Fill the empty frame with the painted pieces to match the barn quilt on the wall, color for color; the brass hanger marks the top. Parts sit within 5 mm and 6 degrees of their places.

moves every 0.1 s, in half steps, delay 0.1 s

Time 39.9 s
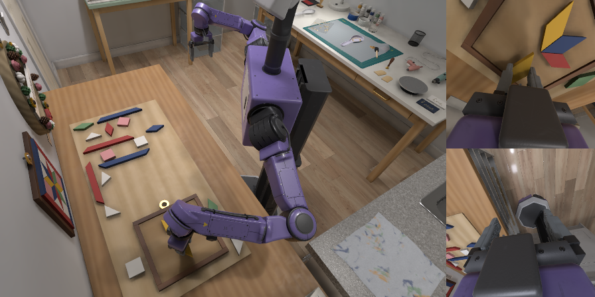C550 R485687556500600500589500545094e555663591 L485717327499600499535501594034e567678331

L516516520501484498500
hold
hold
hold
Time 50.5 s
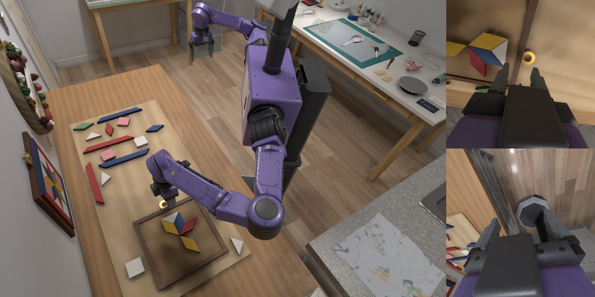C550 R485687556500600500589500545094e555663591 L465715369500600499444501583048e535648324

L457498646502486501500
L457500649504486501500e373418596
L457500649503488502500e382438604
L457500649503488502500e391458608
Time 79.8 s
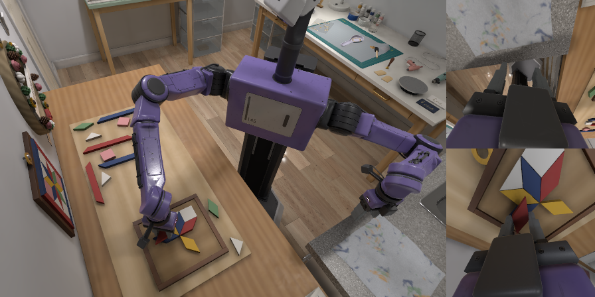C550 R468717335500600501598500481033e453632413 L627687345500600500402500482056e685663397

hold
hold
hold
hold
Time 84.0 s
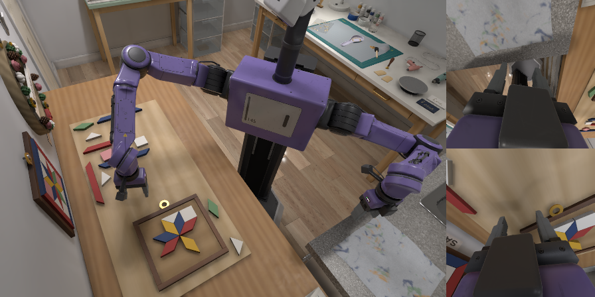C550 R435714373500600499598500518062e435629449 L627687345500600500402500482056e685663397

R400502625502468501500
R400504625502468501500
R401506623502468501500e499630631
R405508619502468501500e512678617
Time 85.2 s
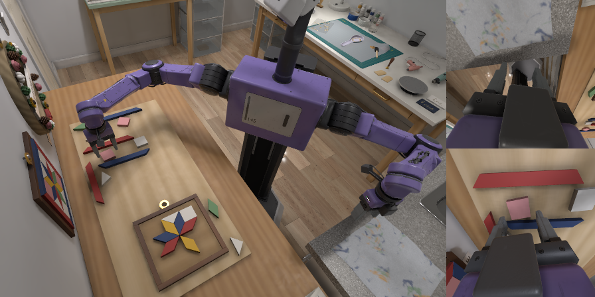C550 R395719423501600499580500561062e439669494 L627687345500600500402500482056e685663397

hold
hold
hold
R500518500500502500500
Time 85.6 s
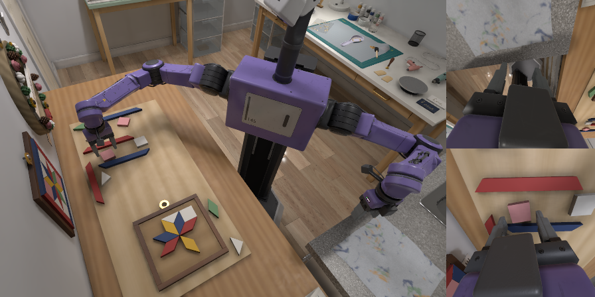C550 R394720424501600500579500561062e439669495 L627687345500600500402500482056e685663397

R499532497500504500500
R501540498
R501534498
R500522500
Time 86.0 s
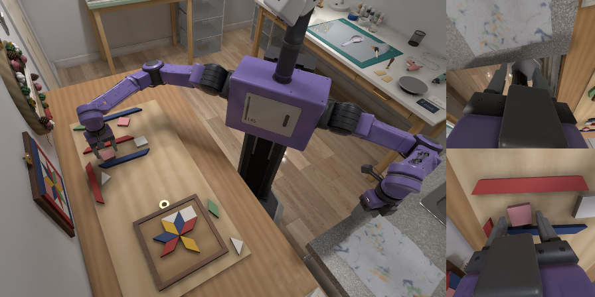C550 R394724424501600500580499560062e439670494 L627687345500600500402500482056e685663397

R500512500
hold
R500502500500500500460
R500500500500500500460
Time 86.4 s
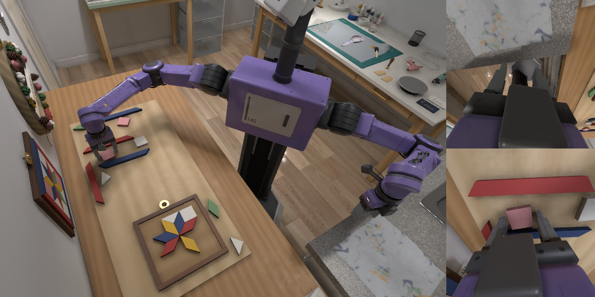C550 R394726424501600500580500560062e439671494 L627687345500600500402500482056e685663397

R500500500500500500460
R500500500500500500490
R500500500500500500490
R500500500500500500490
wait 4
R500480500
R504460497
R517444479500502500500
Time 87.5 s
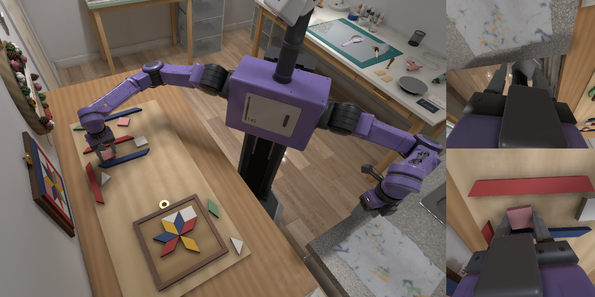C550 R394726424501600500580500560048e439671494 L627687345500600500402500482056e685663397

R534440457
R557450428500504500500
R575464405500504500500
R584478394500504500500
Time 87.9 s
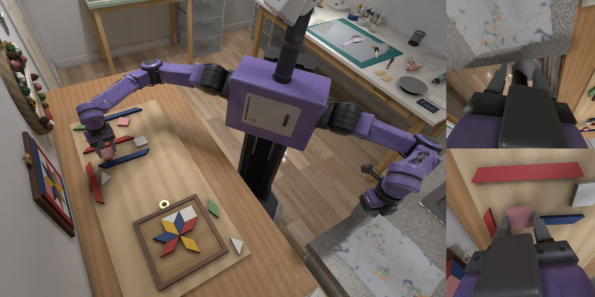C550 R398717418500600500581500559048e437667492 L627687345500600500402500482056e685663397

R589486390500504500500
R589492390498504499500e472374415
R589496390498506499500e482374405
R591500389
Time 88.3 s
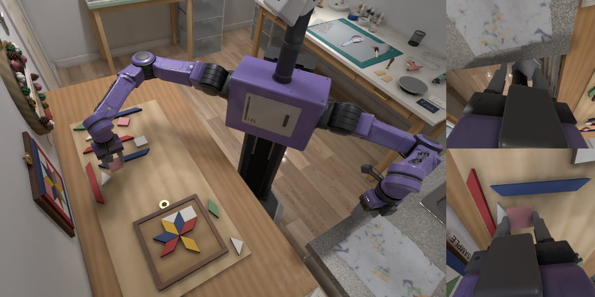C550 R411714402500600501582500558048e432652482 L627687345500600500402500482056e685663397

R593502385
R594502383496504498500
R594502383496504498500
R596504384496504498500
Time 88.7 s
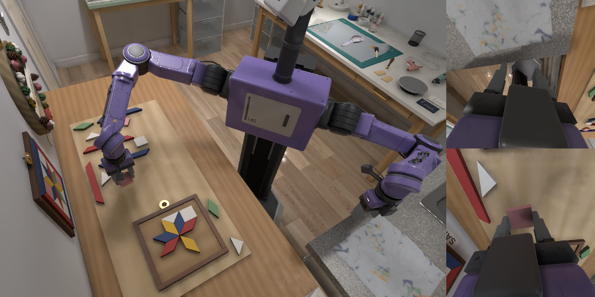C550 R424714385500600501583500555048e431636465 L627687345500600500402500482056e685663397

R596506384499504497500
R593506385498504499500
R591508384498504499500
R593510385496504498500
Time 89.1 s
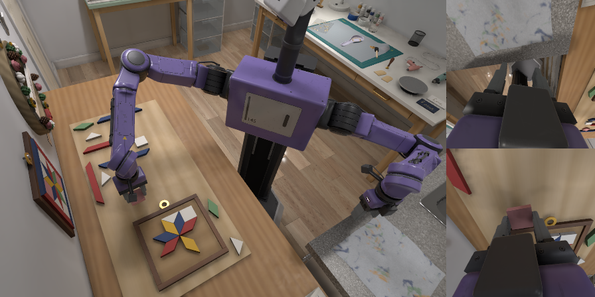C550 R439715367500600501585499553048e435631445 L627687345500600500402500482056e685663397

R590516388496504498500
R580524403498504499500
R562530421498504499500
R541524451
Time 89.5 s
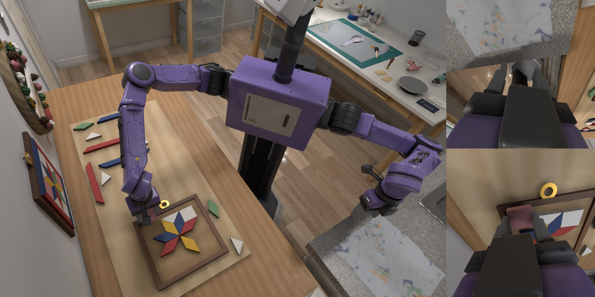C550 R452717350500600501586499552048e442632427 L627687345500600500402500482056e685663397

hold
R507506490
hold
hold
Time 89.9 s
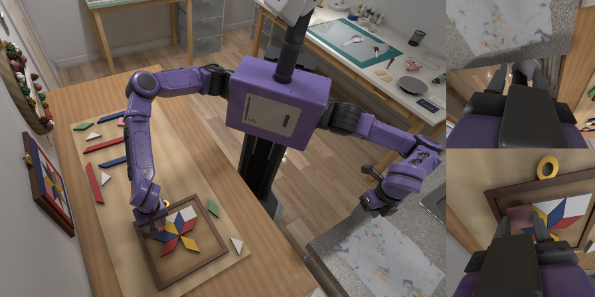C550 R457720344500600500586499550048e446634421 L627687345500600500402500482056e685663397

hold
R499506497
R500514500
R501518498
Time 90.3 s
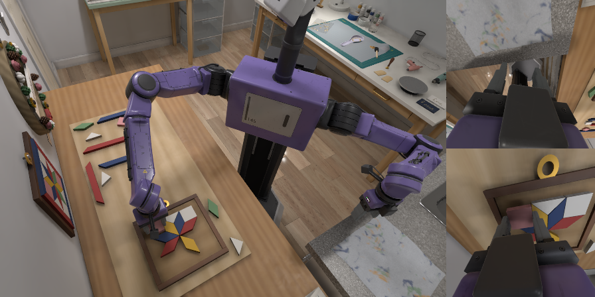C550 R457720344501600500586500550048e446634421 L627687345500600500402500482056e685663397

R503518499
R504514497
R504510500
R503506499
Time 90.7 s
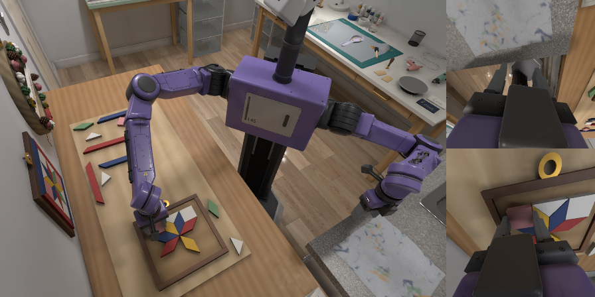C550 R458723343501600500586499551048e446635420 L627687345500600500402500482056e685663397

R502504501500500500510
R500502500500500500507
hold
hold
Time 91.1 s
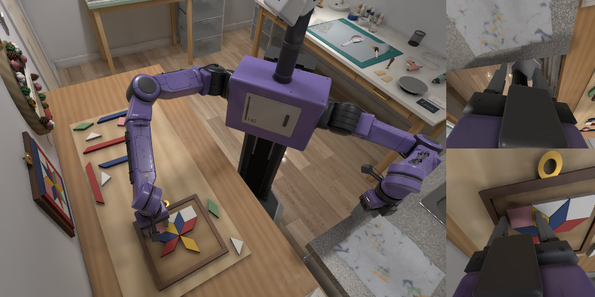C550 R458724343501600500586499551057e446636420 L627687345500600500402500482056e685663397

hold
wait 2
R500480500
R496462503500500500486
R481450517500504500500
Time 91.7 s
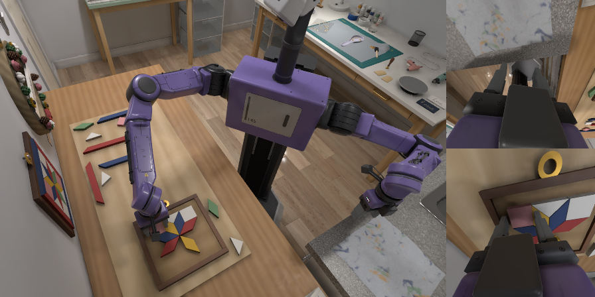C550 R458723343501600500586500551055e446636420 L627687345500600500402500482056e685663397

R459454538500508500500
R433464561500510500500
R413476578500512500500
R402486588500512500500
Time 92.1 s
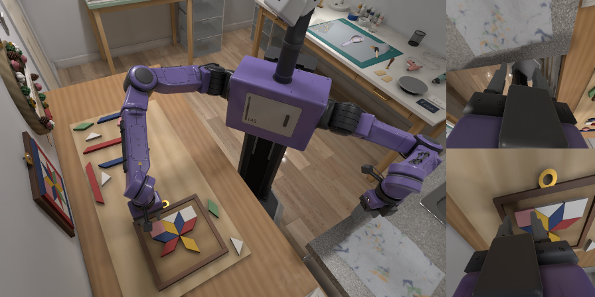C550 R452716349500600500588500547041e443632426 L627687345500600500402500482056e685663397

R398492593500514500500
R397498595502514501500
R397500595502514501500
R397502595503514499500
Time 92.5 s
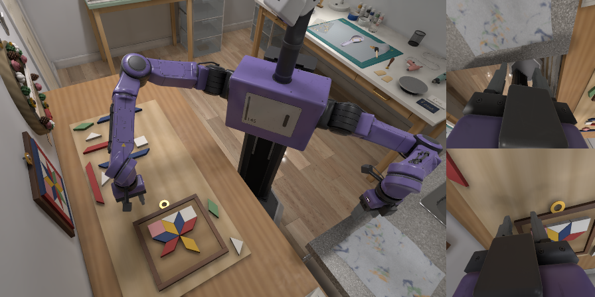C550 R436714363500600499591500541041e436631441 L627687345500600500402500482056e685663397

R395504594500512500500
R397506595500514500500
R397508595502512501500
R397510595502514501500
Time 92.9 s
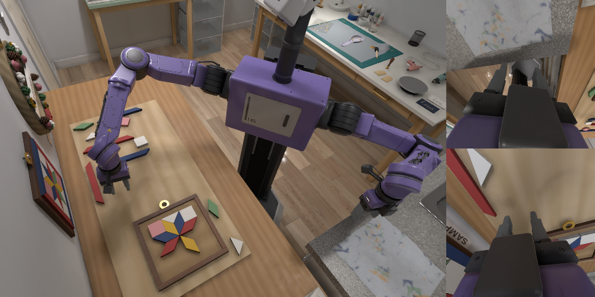C550 R420715378501600499594500534041e432635456 L627687345500600500402500482056e685663397

R398516593502512501500
R410524581502512501500
R427530565502512501500
R453524542
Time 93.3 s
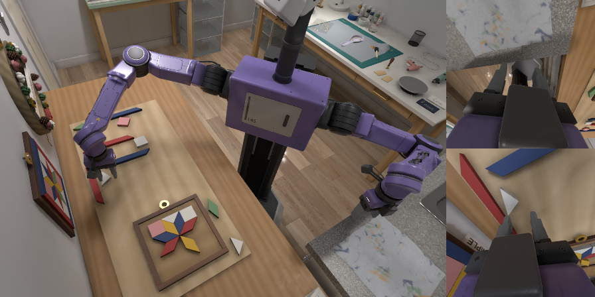C550 R405717391501600499596500528041e431640468 L627687345500600500402500482056e685663397

hold
hold
hold
R499500502
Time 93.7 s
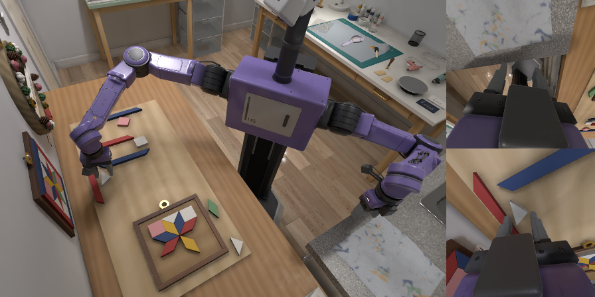C550 R401720395500600500597500525041e430642470 L627687345500600500402500482056e685663397

hold
R500504500
R501516498
R502530496500498500500
R501536498
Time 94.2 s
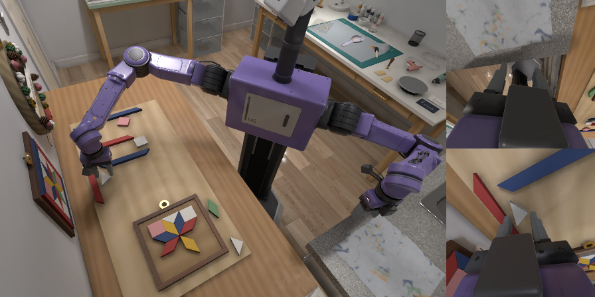C550 R400720395500600500597500525041e430642470 L627687345500600500402500482056e685663397

R500534500
R500524500
hold
hold
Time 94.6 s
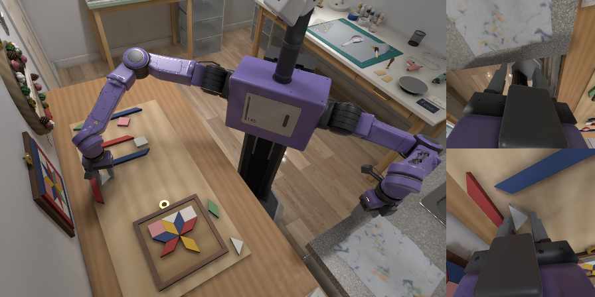C550 R400725395500600500597500526041e430643468 L627687345500600500402500482056e685663397

R500500500500500500460
hold
hold
hold
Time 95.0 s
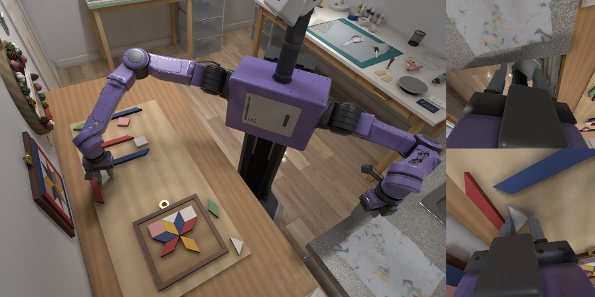C550 R401726395500600500597500526033e430643468 L627687345500600500402500482056e685663397

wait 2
R500480500
R504462497
R518444480500496500500
R540442459500494500500
